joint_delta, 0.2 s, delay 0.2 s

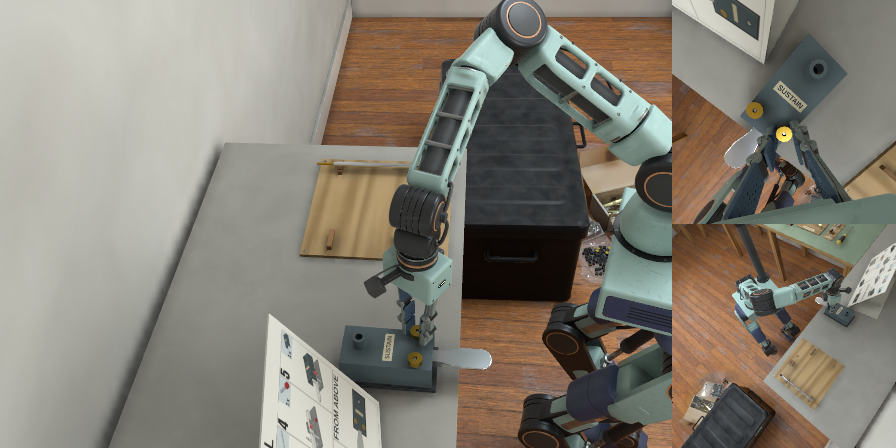R joints 9 54 77 107 123 -69 17, 374 322 906, 1 1 -100, 94 -33 0, 24. Torso joints 309. Base. Camera 113 1065 1957, 33 -63 -71, -92 -39 -9

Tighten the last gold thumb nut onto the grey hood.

R463420413498583564968490 B500500500
